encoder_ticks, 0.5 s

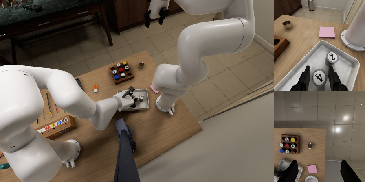R joints -39 -16 18 121 14 71 -26, 466 -432 1106, 11 11 -99, 1 -99 -11, 89. L joints 67 23 12 156 8 -47 -7, 176 -136 867, 20 -71 -68, -96 -27 0, 42. Camera -105 -28 1587, 39 -20 -90, -45 -89 0
1608,1865,2251,3423,2204,2859,1756,89,2815,2311,2179,3821,2141,1519,1973,42

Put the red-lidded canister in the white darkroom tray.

1608,1865,2251,3423,2204,2859,1756,89,2786,2224,2183,3835,2115,1591,1990,42
